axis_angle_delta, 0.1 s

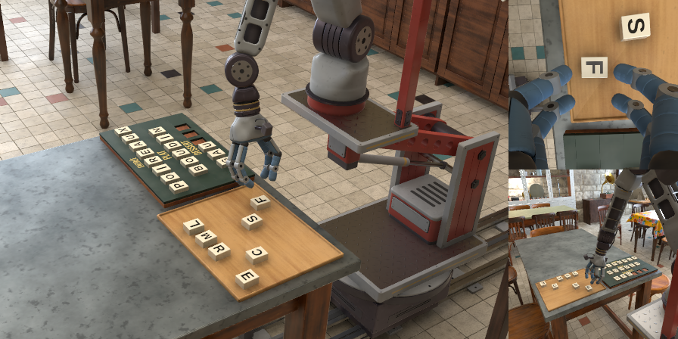R 691 206 70, 1 34 -94, 100 -2 1, 42, tips 18 -29 146, 18 29 147, -18 29 146, -18 -30 146. Base. Camera 1491 1342 936, -49 -70 -52, -83 55 4

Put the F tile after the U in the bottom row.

position: 0.2 3.3 -1.0; rotation: 0.99 -0.16 -0.03 0.4; gripper: 4.2; thumb: 0.0 0.0 0.1; index: 0.0 -0.1 0.0; middle: 0.0 0.0 0.0; ring: 0.0 0.0 0.0
base: 0.0 0.0 0.0
